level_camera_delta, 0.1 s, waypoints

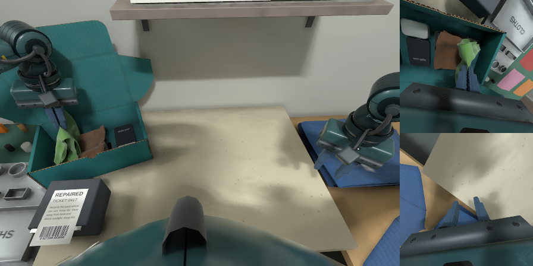R 304 395 244, 0 100 0, -84 0 55, 34. L -364 361 357, -18 98 -7, -91 -20 -37, 3. Base. Head -3 48. Camera 499, 0 74 67, 100 0 0

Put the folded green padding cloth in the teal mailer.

R501500500500501500500 L515520505498500505499 B500500500 E500498
